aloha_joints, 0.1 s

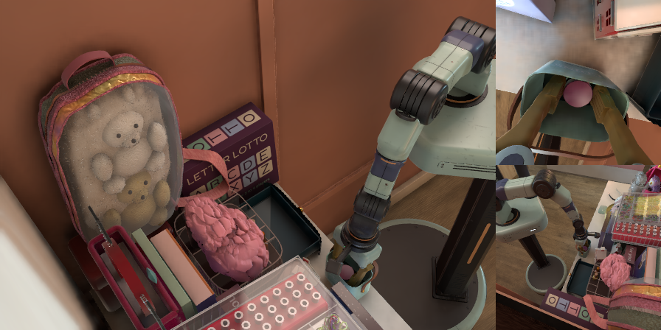R joints -63 68 88 -13 14 29, 236 313 41, 12 12 -98, 71 -70 0, 33. Torso joints 772. Camera 275 852 1124, 15 -58 -80, -98 -17 -6
[-1.092, 1.194, 1.542, -0.220, 0.244, 0.507, 0.33, 0.772]

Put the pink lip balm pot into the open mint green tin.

[-1.092, 1.203, 1.535, -0.222, 0.242, 0.510, 0.44, 0.772]
